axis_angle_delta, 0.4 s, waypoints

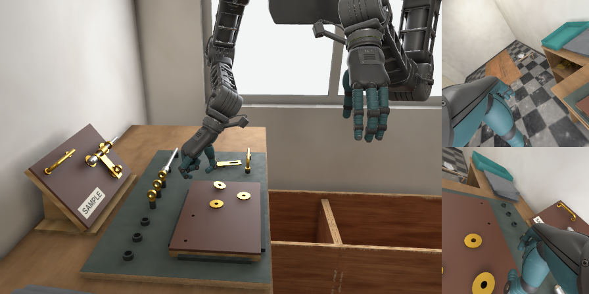R 297 -350 80, 2 -1 -100, 66 -75 2, 26, tips 16 18 107, 16 75 107, 6 44 74, -10 40 66. L 494 -10 319, 0 0 -100, -100 0 0, 96, tips 15 12 123, 21 -106 124, 4 -106 125, -13 -107 122. Camera 1132 -194 547, -91 -10 -41, -10 99 -2

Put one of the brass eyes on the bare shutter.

right position: 0.7 -8.1 0.9; rotation: 0.01 0.03 -1.00 27.9; gripper: 2.6; thumb: 0.0 0.0 0.0; index: 0.0 0.0 0.0; middle: 0.0 0.0 0.0; ring: 0.0 0.0 0.0
left position: -0.1 0.0 -0.1
